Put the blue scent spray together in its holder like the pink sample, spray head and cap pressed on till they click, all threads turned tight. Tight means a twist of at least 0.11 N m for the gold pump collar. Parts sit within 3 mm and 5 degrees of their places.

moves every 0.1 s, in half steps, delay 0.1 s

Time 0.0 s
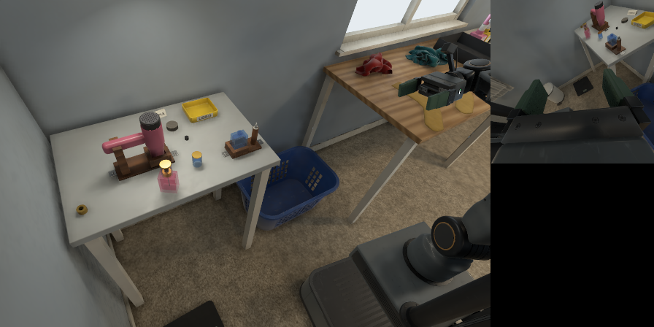C549 R631603407408524470477528593094e672585337

hold
B500500506
B500500521
B500500540
R499500498 B500500554
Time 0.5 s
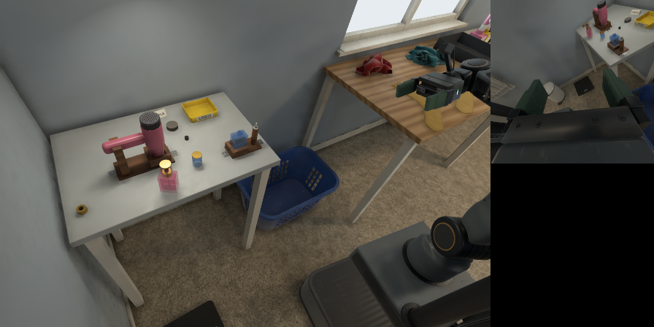C549 R628603405409524467474528592094e672585337

B500500558
B500500553
B500500540
B500500521
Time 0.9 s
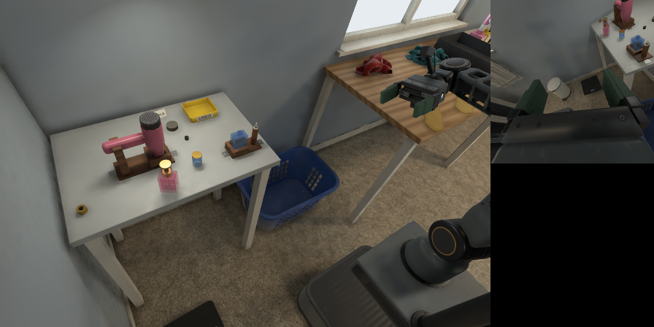C549 R614603396415524453459528587094e669585336

B501500507
R501500502 B504500505
B508500514
B511500525
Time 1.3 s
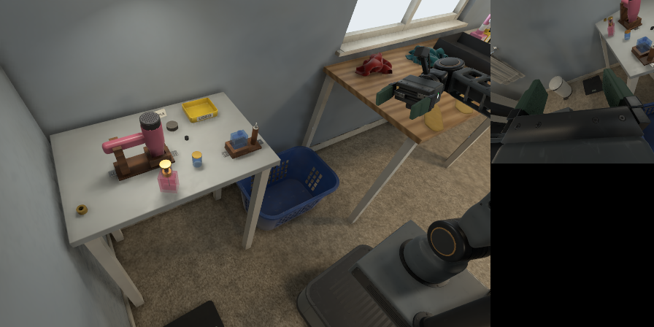C549 R611603395417524450456528586094e668585336

B514500533
B518501540
R497500499 B521501547
B524501553
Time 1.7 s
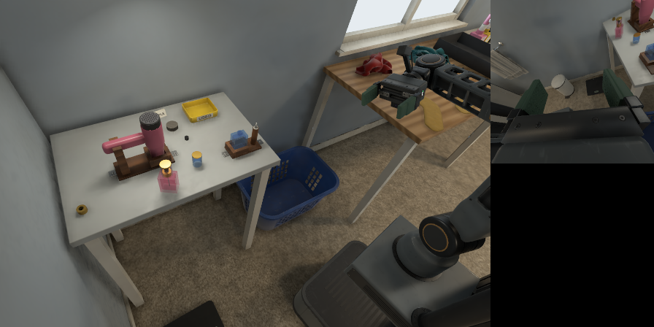C549 R600603393423524441448528581094e663585340

B527501558
B530502564
B532502570
B534502573
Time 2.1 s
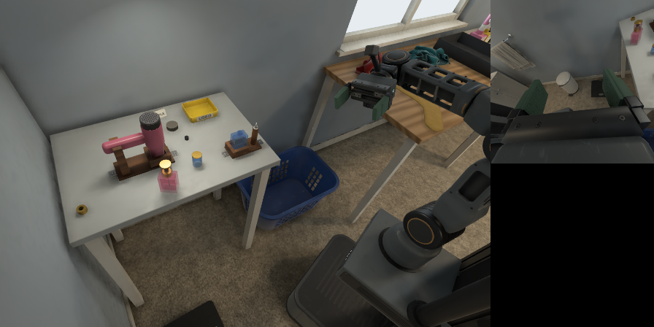C549 R581603387434524428434528570094e653585346

B535503576
B537503581
B538503582
B539503582
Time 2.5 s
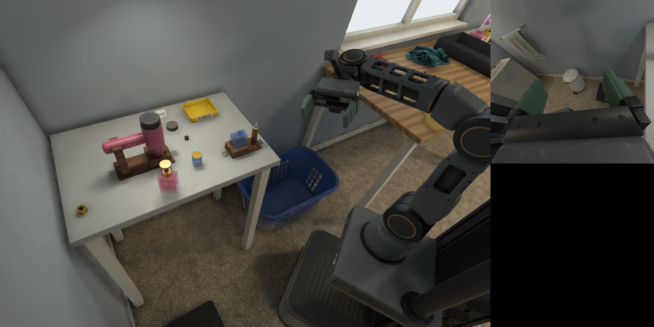C549 R558603375453524415420528553094e638585352

B538503584
B538504585
B539504584
B539503581
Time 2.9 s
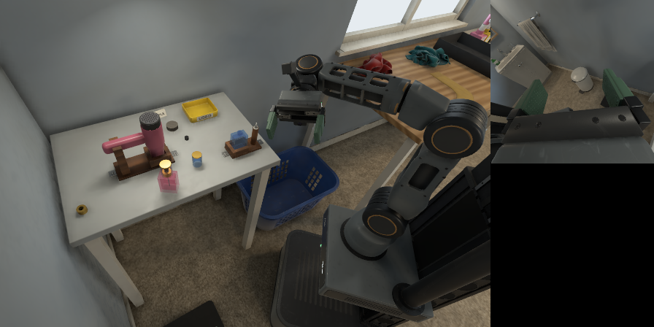C549 R537603356476524406409528530094e620585354

B537503577
B535503576
B534503574
B532503569
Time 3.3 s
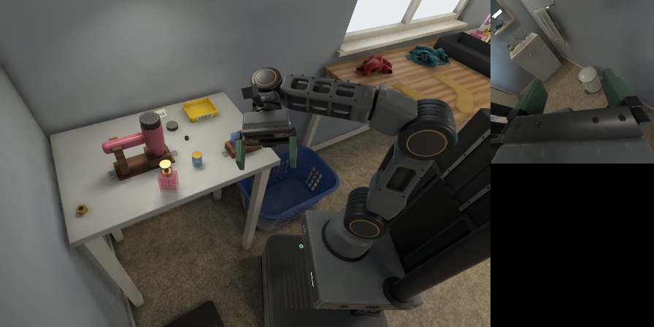C549 R522603334499524403404528508094e603585351

B530503564
B527502557
B525502551
B522502547
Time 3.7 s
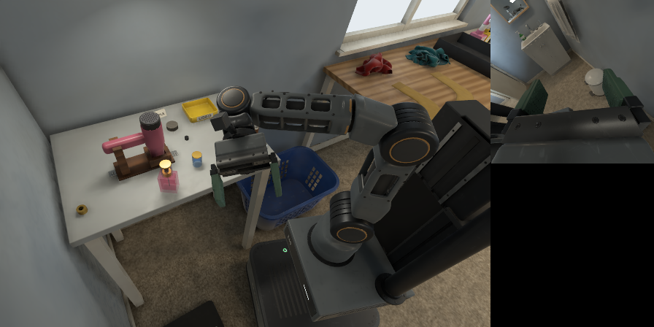C549 R514603314517524404405528490094e590585346

B519502541
B515501533
B512501526
B509501520
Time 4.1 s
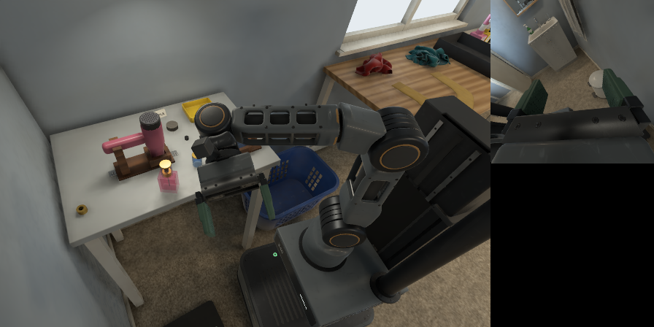C549 R511603302528524407406528479094e582585342

B505501513
R499500503
hold
hold
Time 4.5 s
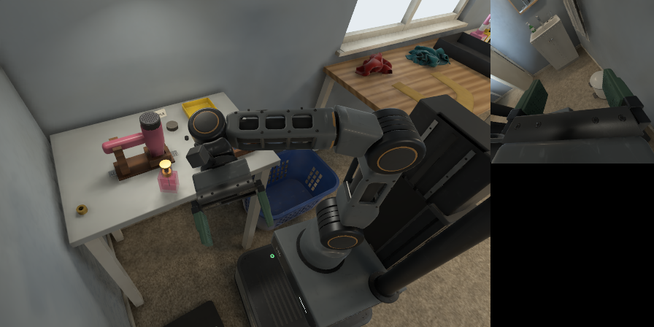C549 R510603299530524408407528477094e580585341

hold
R502504513506504498462 B500500500
R503508529513508494500
R504514545519514492500
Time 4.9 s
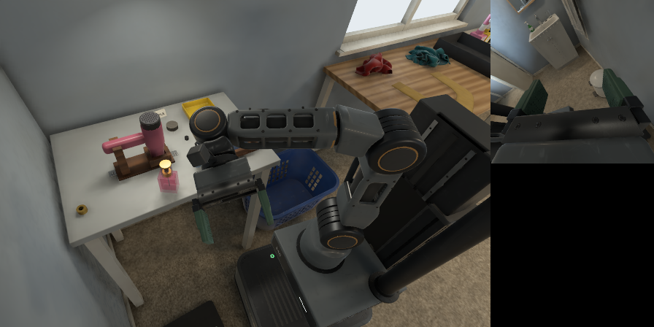C549 R511604301529526408407530479094e581585341

R505518557522520490500
R508520565522524490500
R507520568522526490500
R507522570522528490500
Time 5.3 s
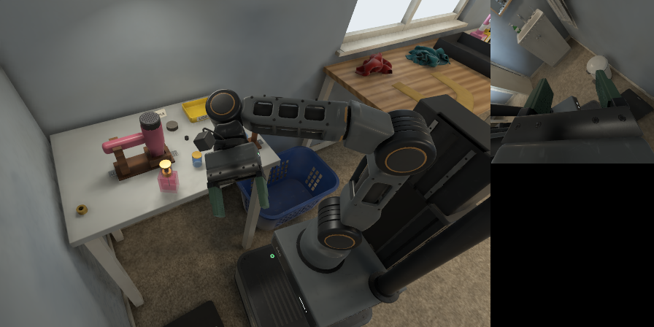C549 R512607314517539409408538499068e586585340

R505522572522530490500
R505522572522530490500
R506522573523530491500
R507522575522532493500
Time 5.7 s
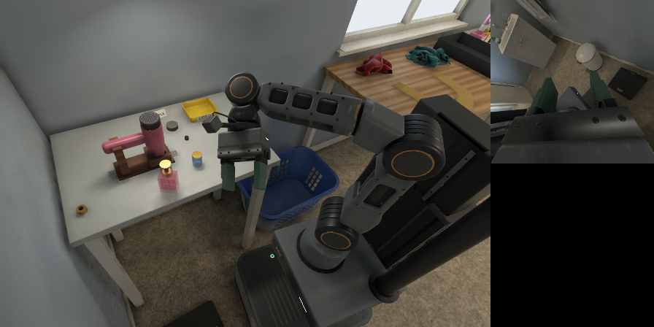C549 R513612329501552415413543525056e590585338

R506522573520532491500
R506522573520532491500
R505522574520532491500
R506522576522532493500
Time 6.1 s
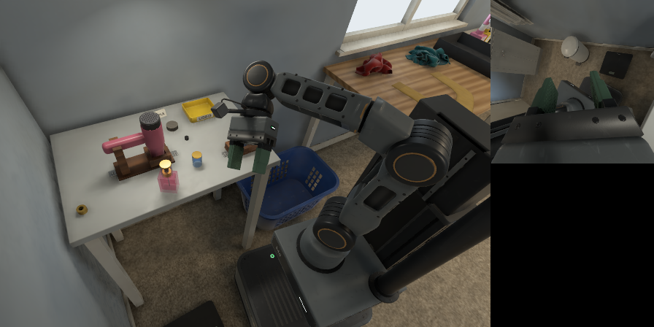C549 R515616345485565425425543551056e593585335

R507520575520532494500
R506520573520534494500
R507522575520534494500
R506522576518534495500
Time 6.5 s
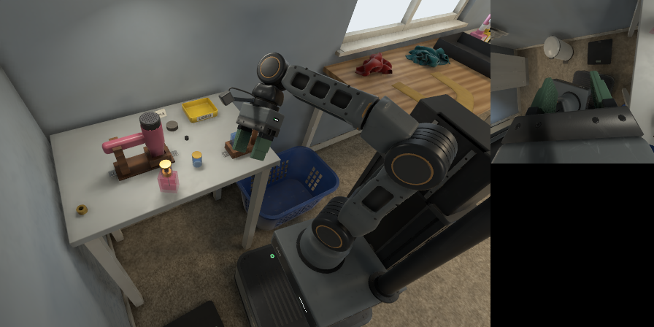C549 R517621361472575440443537573056e592586333

R506520576517534496500
R507520575517534496500
R507520575517536496500
R507520575517536496500
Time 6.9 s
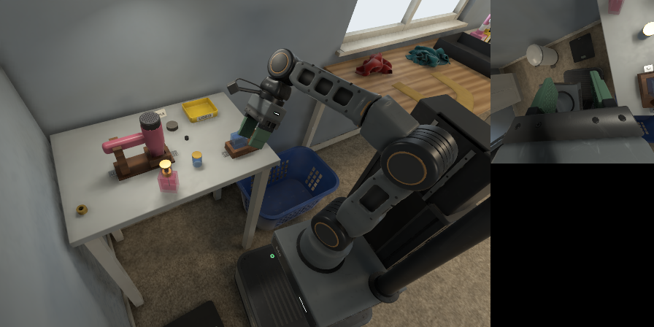C549 R519625377462582458464529589056e591586332

R506520576518536498500
R507520575516536499500
R507520575516536502500
R507522575516536502500
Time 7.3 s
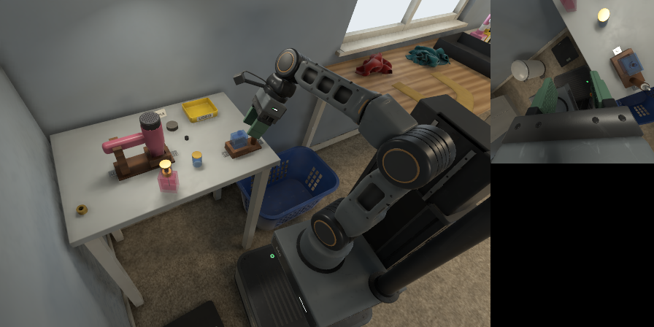C549 R520629393455587478489519598056e590585332

R509522576516536502500
R507520575514536503500
R507520575513536505500
R509522574513536505500
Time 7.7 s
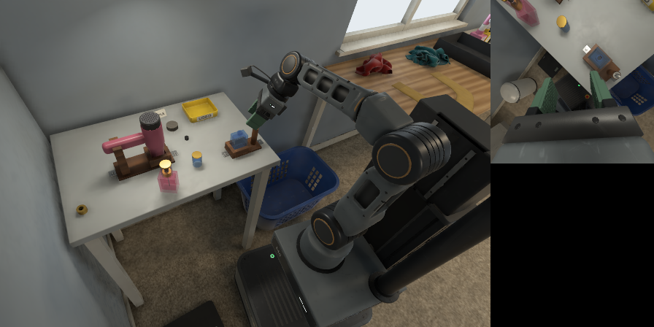C549 R522634409451587500515509598056e588585334

R509522574512536507500
R508522572513534508500
R507522568511534509500
R507524560510530510500
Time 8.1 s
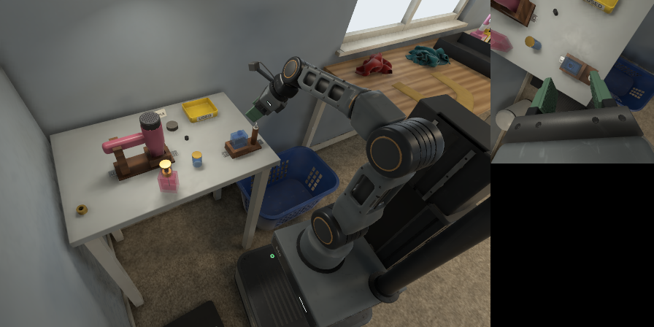C549 R525639424449583521540502592056e586585337

R506526552510526510500
R504532534506516505500
R502532513502506503500
R499522503
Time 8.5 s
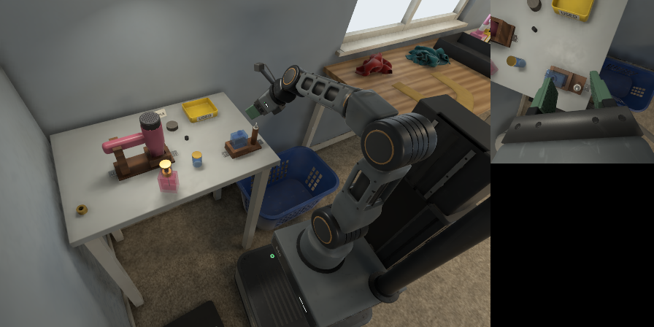C549 R526645433448579532553500585056e584585341

R500510500
hold
R500502500
hold
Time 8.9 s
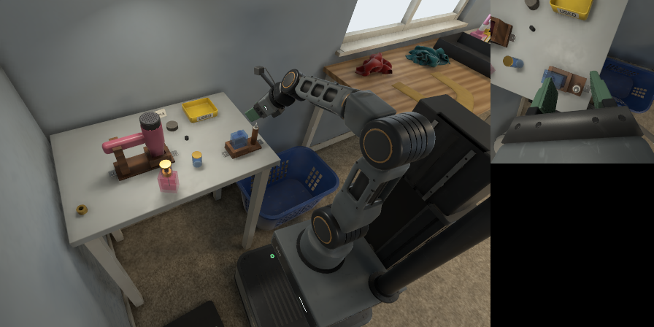C549 R526647433448579532553500585056e584585341

hold
hold
R500510500500500500474
R502522499
R502528499
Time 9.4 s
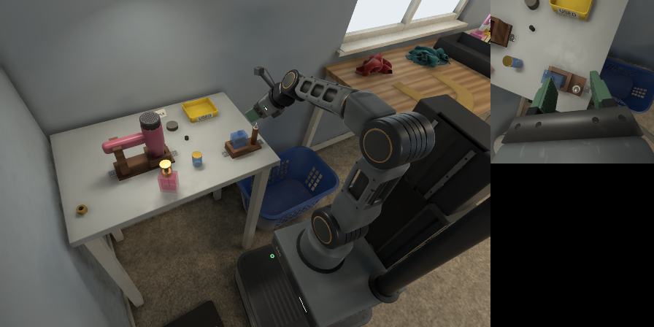C549 R526648433448579532553500585056e583585342

R502528499
R502528499
R503528501
R501526502
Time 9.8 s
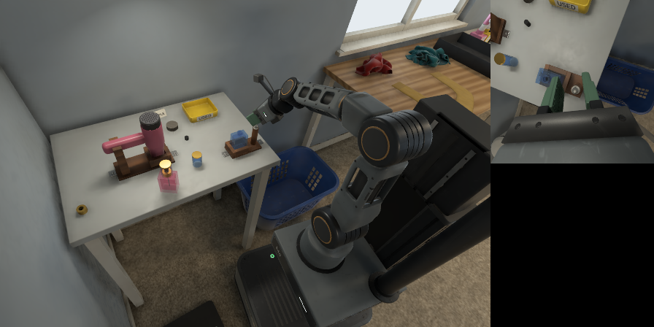C549 R526654433448579532553500585030e583585343

R500520500
R499512498
R500506500
R500504500
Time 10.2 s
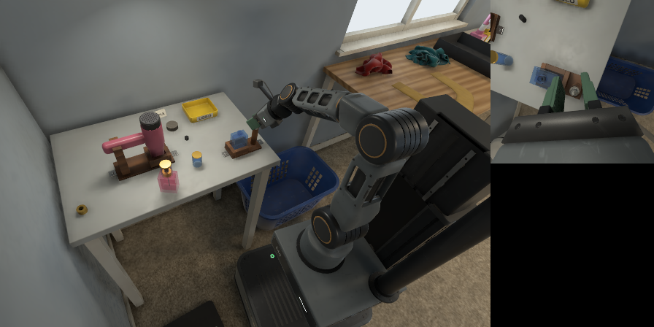C549 R526658433448579532553500585030e582585345

hold
hold
R500500500500500500479
hold
hold
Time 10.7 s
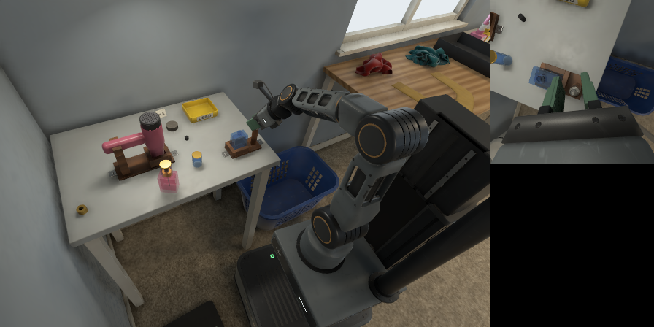C549 R526659433448579532553500585030e582585345

hold
hold
hold
hold
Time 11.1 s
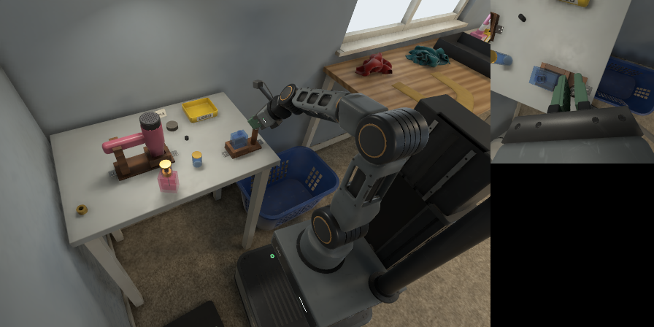C549 R526659433448579532553500585011e582585345

hold
R500482500500500500497
R500460500500500500506
R500440500
R500432500
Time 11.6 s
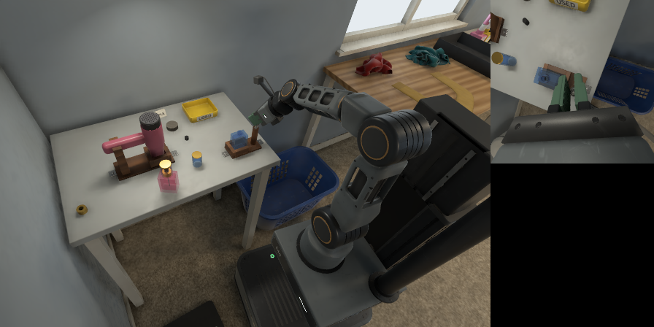C549 R526653433448579532553500585011e583585343

R500436500
R499444498
R496450498
R491454494
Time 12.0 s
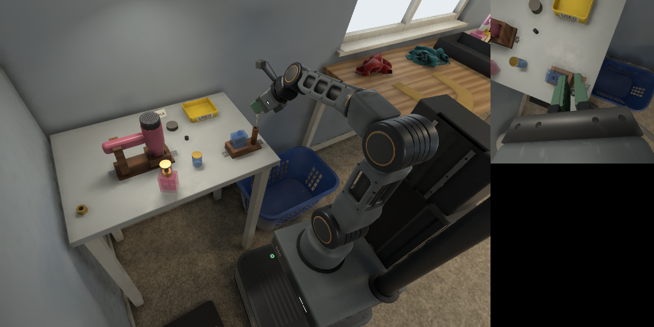C549 R526640433448579533553500585011e584585340

R475468485
R456482474
R445494469
R448502470
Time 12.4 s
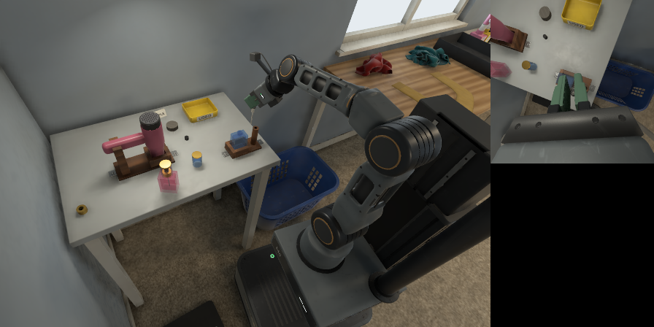C549 R520634429448579533553500585011e585585338

R461512478
R475518485
R488514493
R496508498
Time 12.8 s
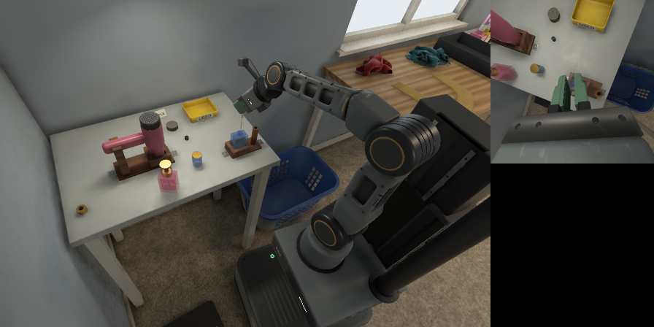C549 R512636425448579533553500585011e585585339

hold
hold
hold
R500512500
R500528500
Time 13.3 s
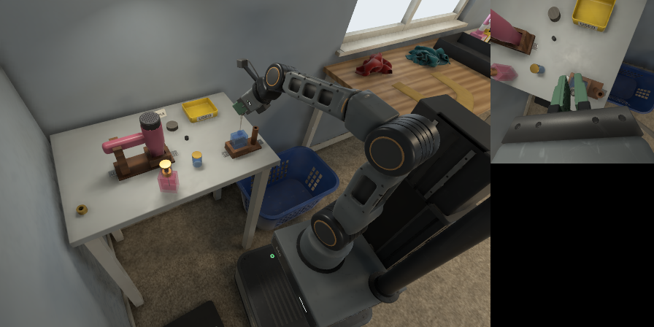C549 R512637425448579533553500585011e585585339

R500542500
R500550500
R500552500
R501548502
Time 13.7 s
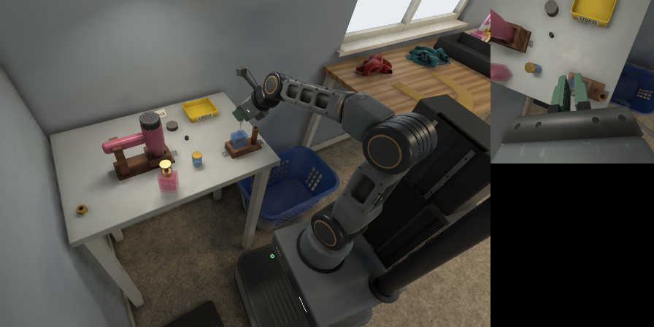C549 R512645425448579533553500585011e584585340

R501538502
R500528500
R500524500
R500522500
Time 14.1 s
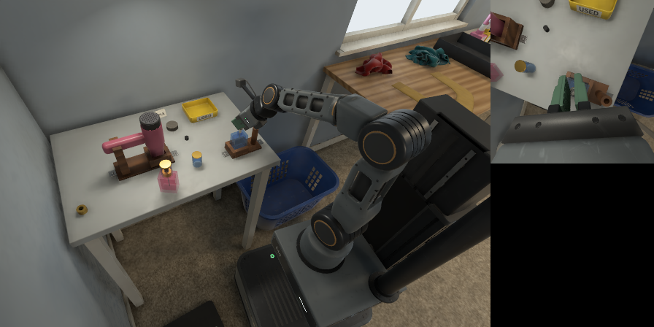C549 R512654425448579533553500585011e583585342

R500514500
hold
hold
R500500500
R500500500500500500521
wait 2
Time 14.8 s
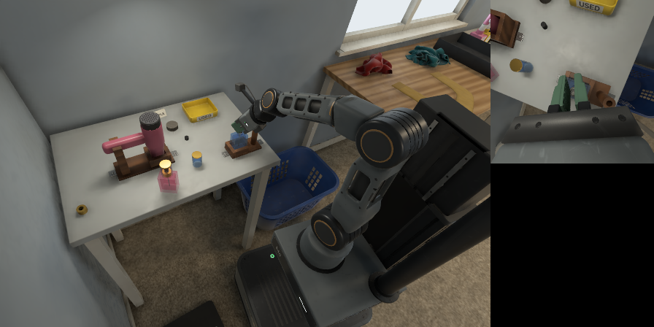C549 R512657425448579533553500585011e582585343

hold
hold
hold
hold
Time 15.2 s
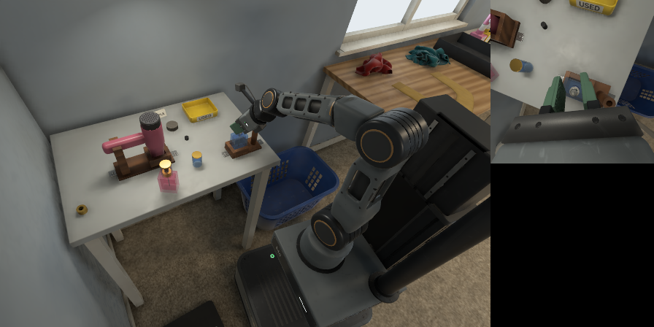C549 R512657425448579532553500585032e582585343

hold
R500478500
R498454497
R485434488500496500500
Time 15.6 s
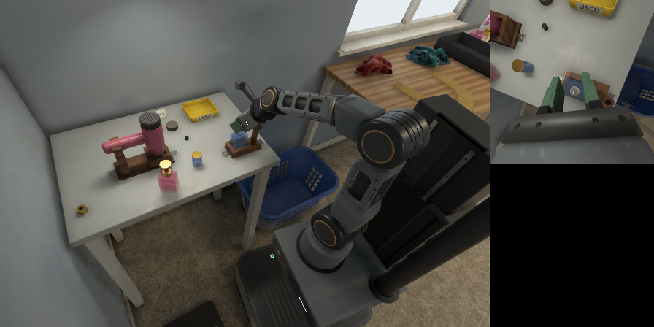C549 R512654425448579533553500585032e582585343

R468426478499492498500
R445432462499486498500
R427444450497480499524
R415460442497476499500
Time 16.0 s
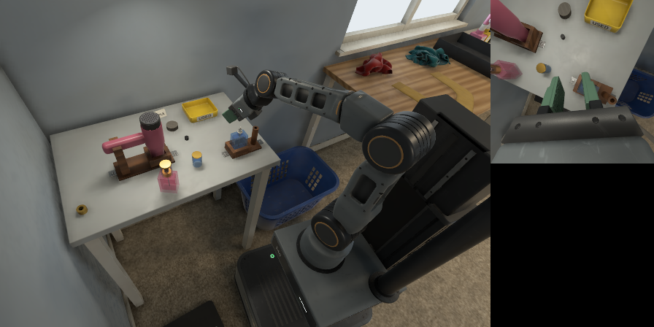C549 R503639419446579528547500589032e584585340

R409472441498474501500
R408478439498474501500
R408484439498476501500
R407488438498474501500
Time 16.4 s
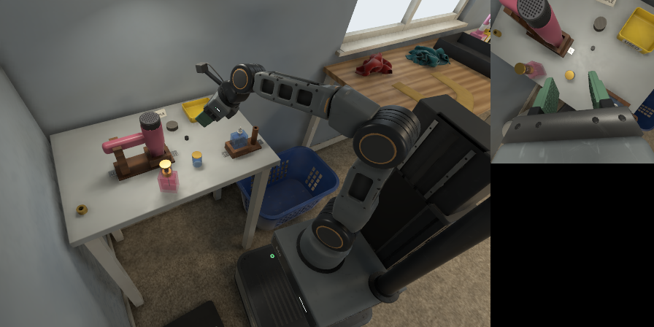C549 R484633406442580517530501595055e580585344

R408492439498474501500
R410496438498474504500
R408498437498474504500
R407498438498474504500
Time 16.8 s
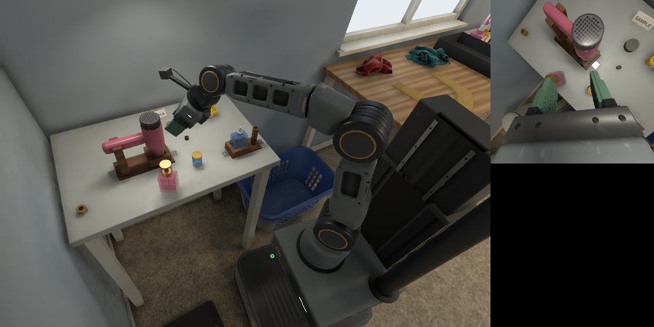C549 R465632393440580505512502599056e570586348

R405502439499476506500
R408506439499476506500
R411506440500476507500
R412510442500476507500
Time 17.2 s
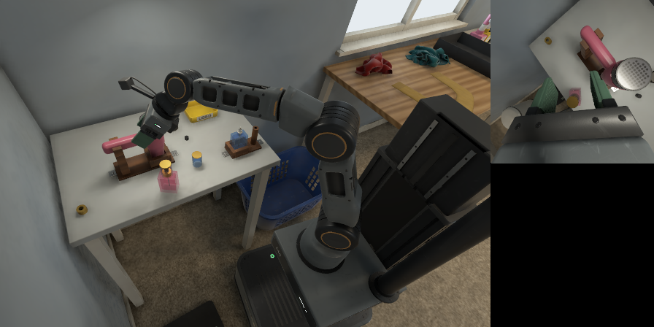C549 R445632380438578494494503600056e557590351

R413516443500476507500
R412522442500476507500
R414528445500478507500
R419534449498480508500
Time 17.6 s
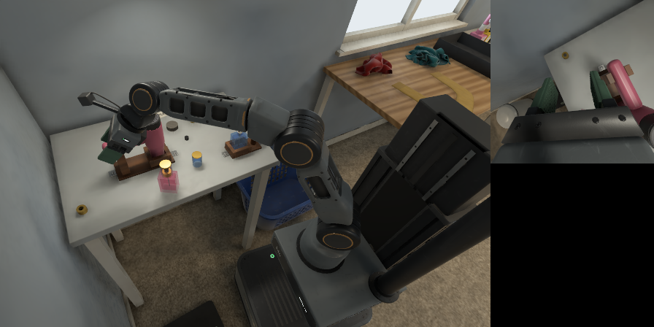C549 R426635367436575483476502597056e542598352

R423544451498480508500
R430554454500482507500
R437562461499484506500
R449572467499486506500
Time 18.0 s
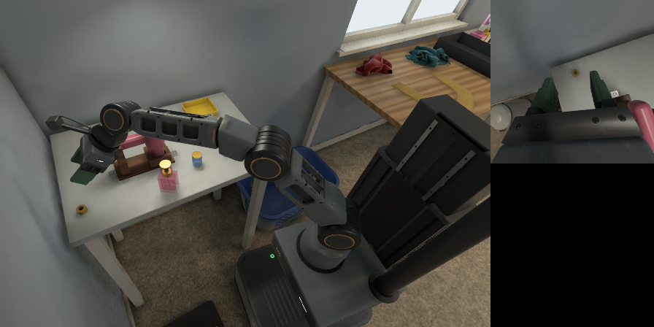C549 R411645357436572474463501593056e528610352

R460580477499490506500
R473584485501494504500
R484580491499496503500
R492564496
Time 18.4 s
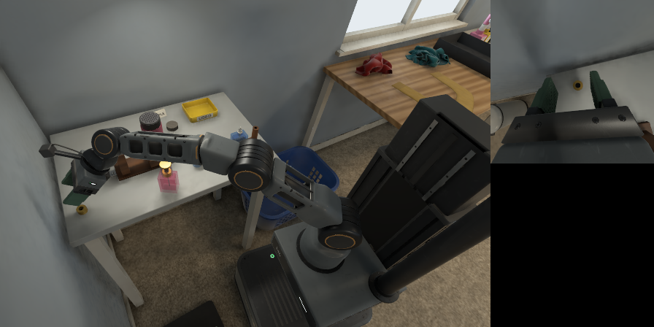C549 R403663352436571469457500590056e519621352

R497546499500500500500
R500524500
R500510500
hold
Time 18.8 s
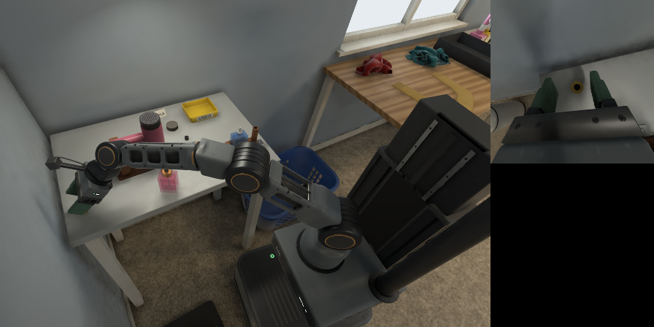C549 R403671351436570469456500590056e517623352

hold
hold
R496510501500500500488
R491522501
R491530501
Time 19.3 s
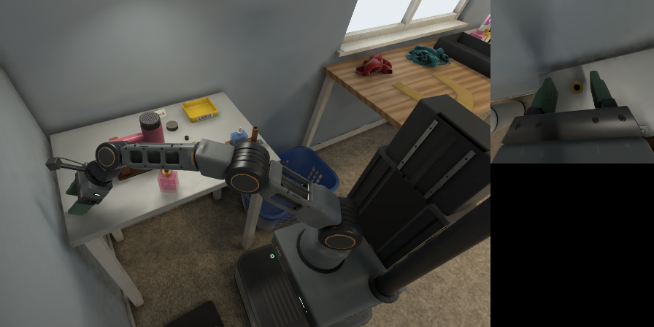C549 R402672351436570469456500590056e517624352

R491526501
R496524501
R498520501
R500512500
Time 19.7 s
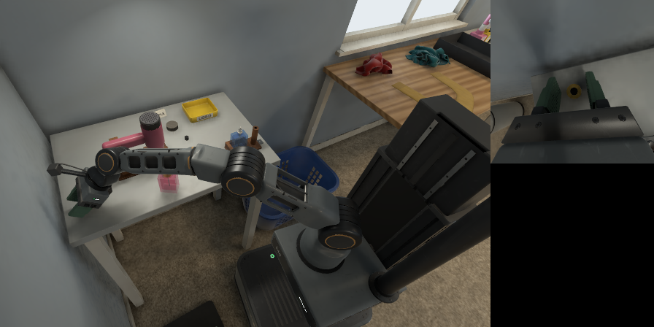C549 R401678352436570469456500590044e515628352

R500506500
R500502500
hold
R500500500500500500460
R500500500500500500460
R500500500500500500460
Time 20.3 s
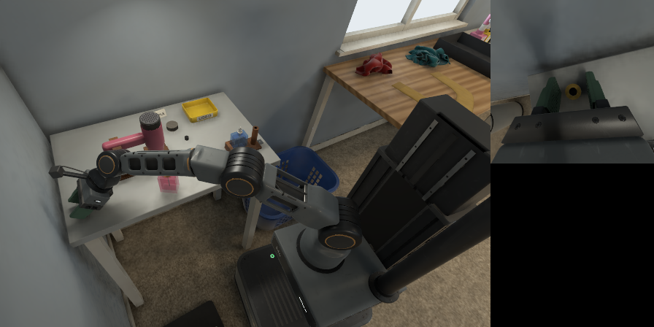C549 R401679352436570469456500590044e515628352

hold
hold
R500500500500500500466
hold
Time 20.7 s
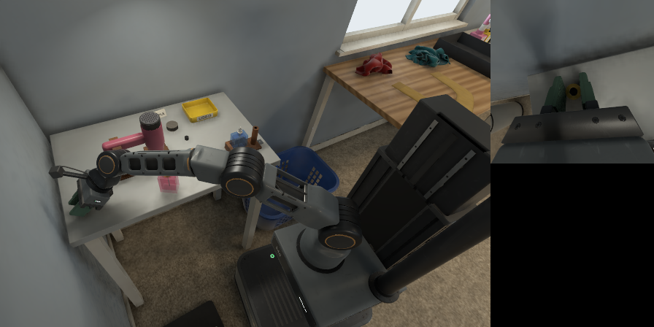C549 R401680352436570469456500590025e515628352

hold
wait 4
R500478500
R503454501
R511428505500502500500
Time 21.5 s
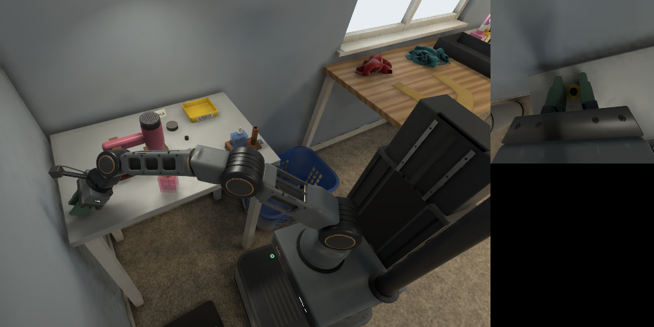C549 R401678352436570469456500590024e515628352

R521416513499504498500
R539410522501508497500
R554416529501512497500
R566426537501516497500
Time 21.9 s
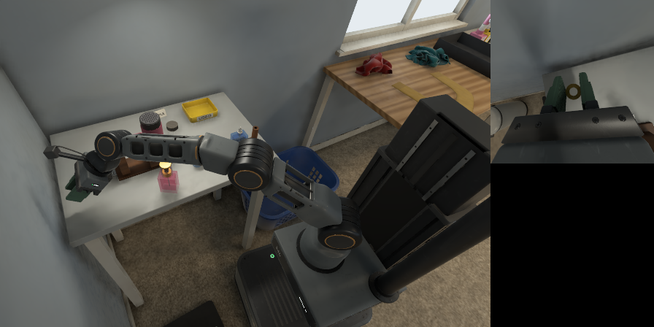C549 R405661354436571471459500591025e520619352

R576440545501518497500
R584454549502518496500
R588462551502520496500
R591472552499522496500
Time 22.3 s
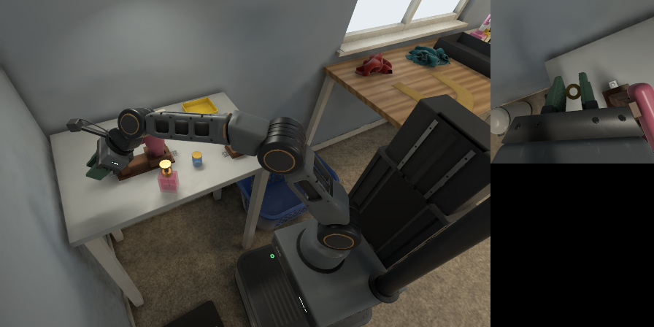C549 R421648363433572480471500596024e536602352

R592478553499522496500
R592484553502522496500
R595488554502522496500
R596494556501522497500
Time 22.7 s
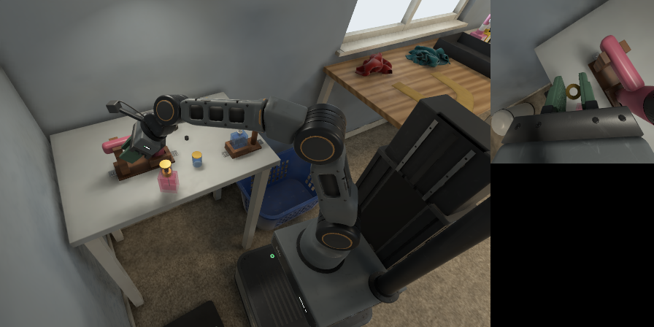C549 R441642375433573491487500599024e554592351

R594496557501522497500
R593498555501522497500
R592500553502522499500
R589500553500522500500
